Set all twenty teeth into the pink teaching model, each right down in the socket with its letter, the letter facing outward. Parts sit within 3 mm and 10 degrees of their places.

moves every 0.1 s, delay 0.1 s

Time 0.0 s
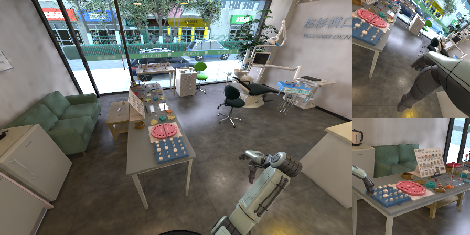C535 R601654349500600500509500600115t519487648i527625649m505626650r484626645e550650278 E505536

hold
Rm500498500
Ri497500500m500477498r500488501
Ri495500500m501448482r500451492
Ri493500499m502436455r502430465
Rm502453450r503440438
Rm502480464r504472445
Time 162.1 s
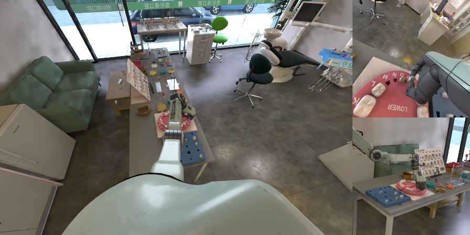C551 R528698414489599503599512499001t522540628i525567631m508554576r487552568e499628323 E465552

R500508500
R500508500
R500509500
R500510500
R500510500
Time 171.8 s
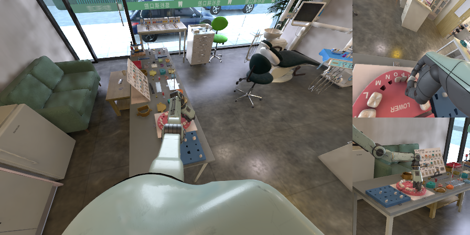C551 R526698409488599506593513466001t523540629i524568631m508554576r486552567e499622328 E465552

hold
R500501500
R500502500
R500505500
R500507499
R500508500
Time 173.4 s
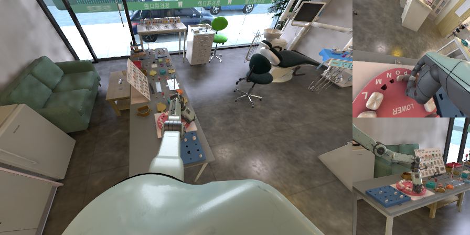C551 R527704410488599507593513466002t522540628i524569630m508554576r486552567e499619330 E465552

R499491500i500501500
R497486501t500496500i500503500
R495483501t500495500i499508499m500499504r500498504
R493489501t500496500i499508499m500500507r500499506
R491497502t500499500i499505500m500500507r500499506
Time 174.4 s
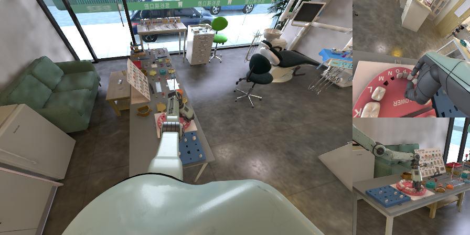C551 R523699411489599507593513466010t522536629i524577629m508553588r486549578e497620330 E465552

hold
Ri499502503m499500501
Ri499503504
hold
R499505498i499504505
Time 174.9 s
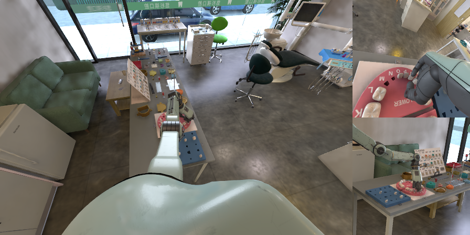C551 R523699411489599507593513466008t522536629i524575629m508552589r487549579e497619330 E465552

R499498497
R500491494499499501500i498505504
R503489488500498500500i499504502
R506490481500497499500i500500499
R507493476499496499500i500498498
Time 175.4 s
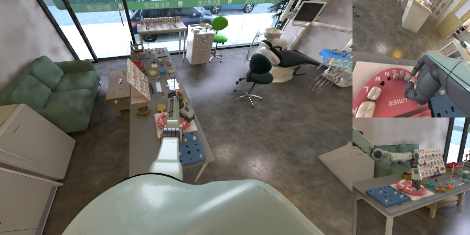C551 R524696408489599506594513468011t522536629i523579633m507552590r487549579e497626324 E465552

R508495473499495499500i500498498
R509496470499494499500i500498498
R510497466499493499500
R511497461499493498500i500499499
R512498457499493498500
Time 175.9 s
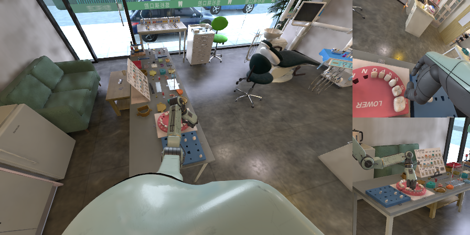C551 R529692390491599504597510479010t522536629i523577631m507552590r487549579e498643307 E465552

R513499454499492498500
R514500452499491498500
R514501451499491497500
R514502450498491497500
R514503451498491497500
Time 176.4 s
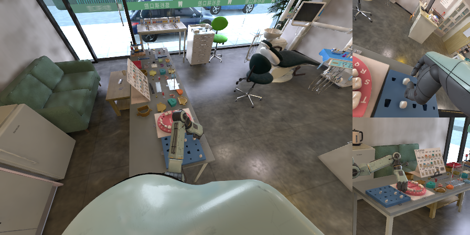C551 R536692364494600502600506495010t522536629i523577631m507552590r487549579e499657281 E465552

R514504454499491498500
R512505457500492498500
R511506461500493498500
R510507465499494498500
R509509470499495498500
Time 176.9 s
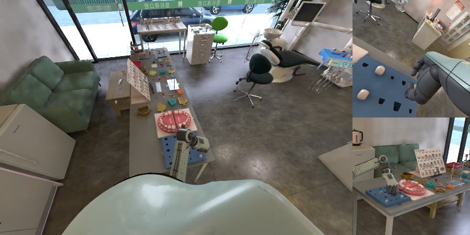C551 R543695340498600501599502511010t522536629i523577631m507552590r487549579e497663255 E465552

R507513477500496498500
R505516483500497499500
R502517491
R500517497
R500515500
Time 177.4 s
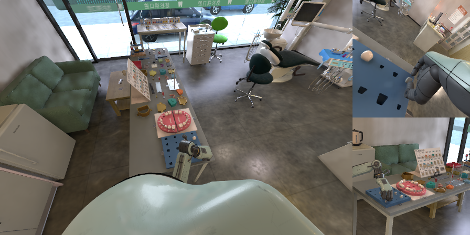C551 R546701331499600500599501517010t522536629i523577631m507552590r487549579e494664241 E465552

R500510501
R500505500
hold
hold
Rt500499500
Rt500503500i500496500
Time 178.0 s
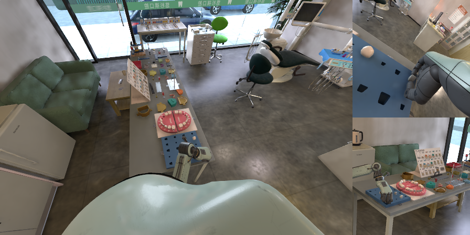C551 R546706331500600500599500516010t522536629i523577630m507552590r487549579e494664240 E465552

Rt500504500i500495500
R500501500
Rt500503500i501495500
Ri501495500
Ri501495500
Rt500498499i499500500
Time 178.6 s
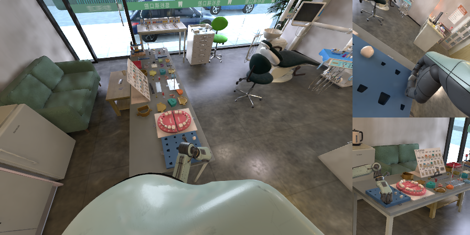C551 R546706331500600500599500516002t522540629i524571630m507552590r487549579e494664240 E465552

Rt500501498i500499499m500500499r500500499
Rt501504497i501497498m501500496r500500496
Ri501496498
R500497500t501504499i501495499m500500496r500500496
R500493500i500496499m500500496r500500497
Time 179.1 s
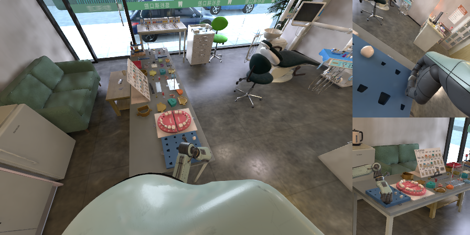C551 R546706331500600500599500516001t522541628i525569630m508552586r487549576e494664240 E465552

R500488500t500505499m500500496r500500497
R500482501t500506498i500496498m500500496r500501497
R498480508500498500500m500500496r500501497
R496482518500497500500m500500496r500501497
R494485529500496501500
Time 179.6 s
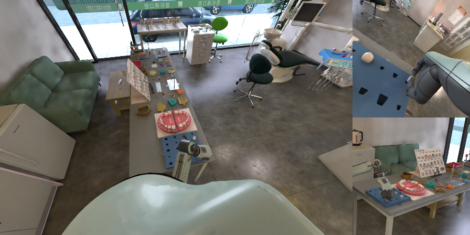C551 R545699332500600500598500518001t522541629i525568630m508553580r487550571e494664242 E465552

R491488538500495502500m500501497r500501497
R490490543499494502500
R489491547500493502500
R489492549500493502500
R489493549500493502500
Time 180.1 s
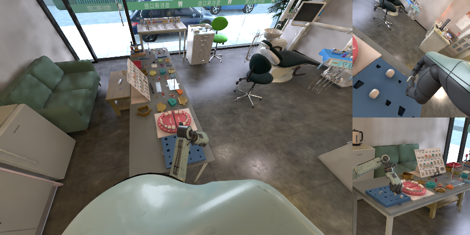C551 R541692353497600500596503527001t522541629i525568630m508554576r487551568e498662261 E465552

R488495549501493502500
R488496549501493502500
R489496549500493502500
R489496549500493502500
R489497549501493502500
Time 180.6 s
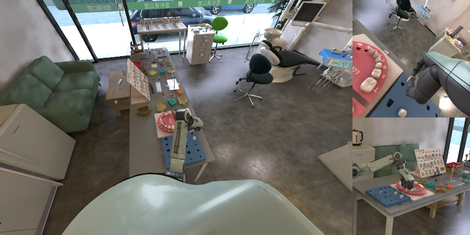C551 R535690378494600498592506539001t522541629i525568630m508554576r487551567e501656284 E465552

R489498549501493502500
R489499546501494501500
R490500543501494501500
R491502539501494502500
R492502535501495502500
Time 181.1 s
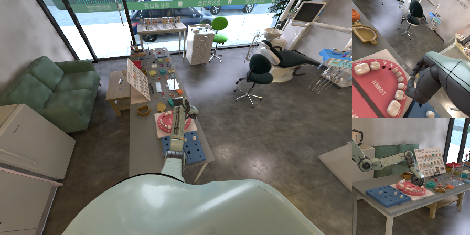C551 R529689404491600496586509550001t522541629i525568630m508554576r487551567e501644305 E465552

R493503531501496501500
R494505527501496501500
R496510519
R498515509501499500500
R500516502
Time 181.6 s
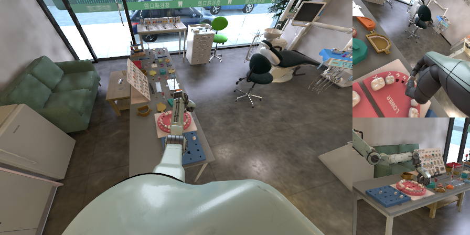C551 R525691422489599495581512557001t522541629i525568630m508554576r487551567e501632319 E465552

R501514499
R501509499
hold
hold
hold
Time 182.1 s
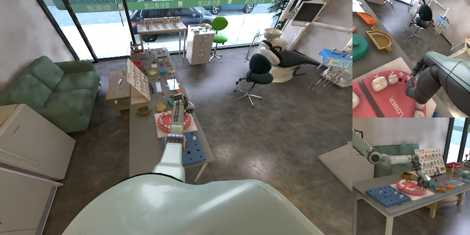C551 R524697423489599495581512558001t522541629i525568630m508554576r487551567e501632319 E465552

R500502500
R499504500
R499506500
R500508500
R500509500
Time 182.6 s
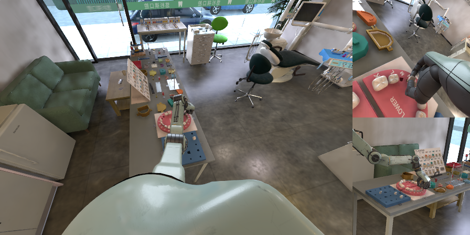C551 R524700423489599496581512558001t522541629i525568630m508554576r487551567e501632319 E465552

R500508500
R500508500
R500509500
R500509500
R500508500
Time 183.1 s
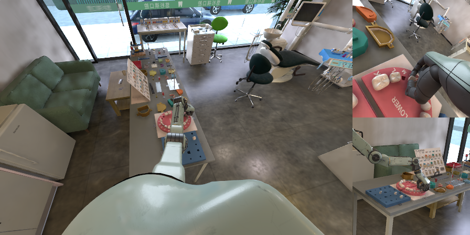C551 R524704424489599496581512558001t522541629i525568630m508554576r487551567e501631320 E465552

R499508499
Rt501507497i500497500r500501500
hold
R499507499
Rt501505498i500498501
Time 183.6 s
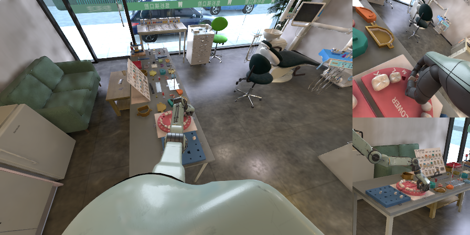C551 R524704424489599497581511558001t522540629i525567629m508554576r487552567e501631321 E465552

R499505499t500502499i500499500
R499503499t500499500i500501500
R499502499
R500501499t500499500i500501500
R500495499t500499500i500502500
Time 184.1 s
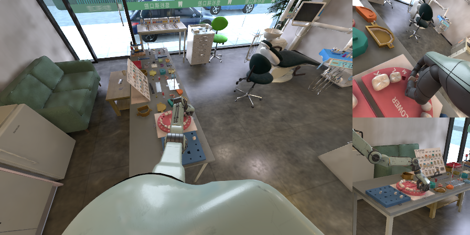C551 R524704424489599496581511558002t522539629i525568629m508554576r487552567e501631320 E465552

R500488499t500496500i499504500
R499480497t500493500i499508501m500499504r500498503
R499478492500501500500t500495500i499508501m500499508r500497507
R499482481500504499500t500498500i499506501m500498509r500497508
R498487469500507498500m500500507r500499507
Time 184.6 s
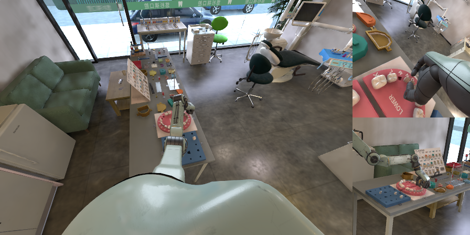C551 R524696421489599497582511557012t522533629i524577630m508552582r487549572e501634317 E465552

R497492460500509498500m500500505r500500505
R497495453500509498500i500501501m500501504r500500504
R497498450500510497500
R497499449500511497500
R497501450499511497500
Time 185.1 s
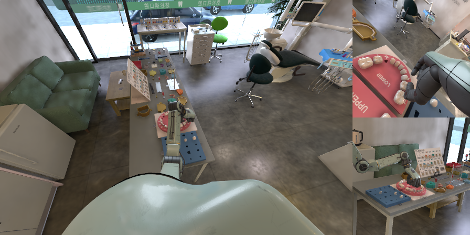C551 R523692397494600500591506541013t522533629i523579631m508553589r487548579e498649298 E465552

R496503452499510497500
R497505455499509498500
R498506459499509498500
R498508463499508498500
R497510467499507498500
